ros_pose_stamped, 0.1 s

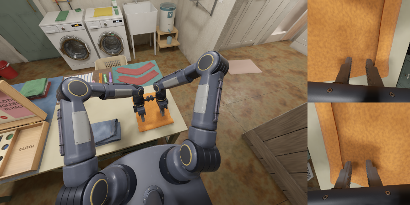R 398 -188 847, -36 0 -93, 93 1 -36, 27. L 396 -43 848, -36 0 -93, -93 0 36, 27. Base. Head -16 56. Camera 42 -21 1555, 54 -16 -83, -28 -96 0
right_pose: {position: {x: 0.3979, y: -0.1877, z: 0.8471}, orientation: {x: -0.694, y: -0.697, z: 0.127, w: 0.130}}
right_gripper: {position: 0.0268}
left_pose: {position: {x: 0.3962, y: -0.0431, z: 0.8476}, orientation: {x: 0.696, y: -0.694, z: -0.128, w: 0.131}}
left_gripper: {position: 0.0271}
base: {forward: 0.0000, left: 0.0000, turn_left: 0.000}
head: {pan: -0.282, tilt: 0.971}

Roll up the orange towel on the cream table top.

right_pose: {position: {x: 0.4013, y: -0.1871, z: 0.8467}, orientation: {x: -0.698, y: -0.701, z: 0.103, w: 0.104}}
left_pose: {position: {x: 0.3995, y: -0.0426, z: 0.8474}, orientation: {x: 0.701, y: -0.698, z: -0.101, w: 0.101}}
base: {forward: 0.0000, left: 0.0002, turn_left: 0.000}
